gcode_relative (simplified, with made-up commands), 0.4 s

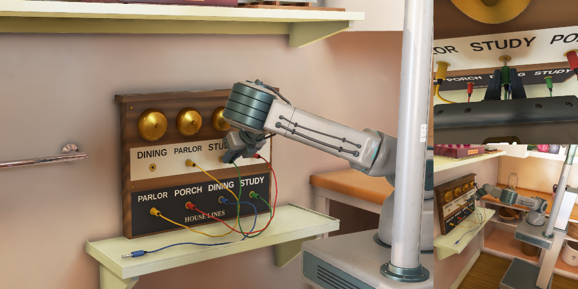R 660 137 203, 77 10 -63, 13 -99 -1, 13. Base. Camera -910 963 551, 88 -44 -17, -45 -89 0

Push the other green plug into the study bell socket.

G91 G1 X29.1 Y3.6 Z0.1 A-0.3 B-0.3 C-0.1 S0.0
M100 (base) -0.3 0.0 0.0
